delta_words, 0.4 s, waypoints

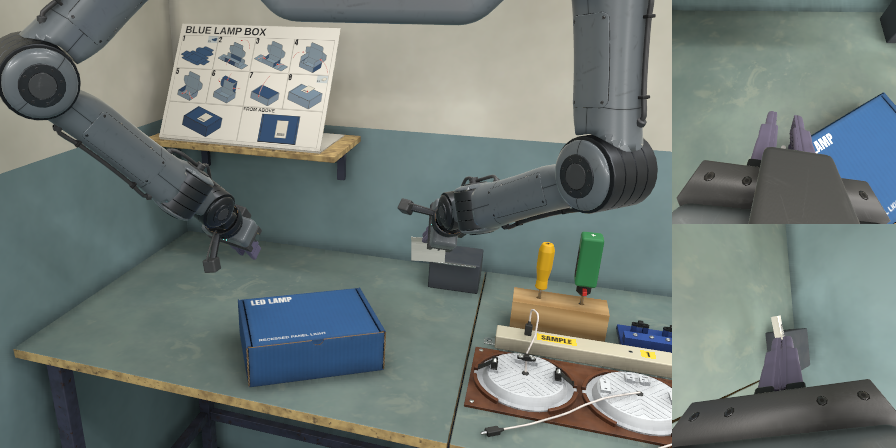R 207 502 1226, -12 60 79, 11 -79 61, 0. L -174 502 1154, 21 71 67, 90 13 -41, 19. Base. Camera 687, 0 36 93, 100 -1 0

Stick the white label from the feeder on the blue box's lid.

R left 80 up 7 near 64 ccw 8 close 1 L right 2 down 4 near 39 tipnear 14 cw 19 tipleft 13 B500500500
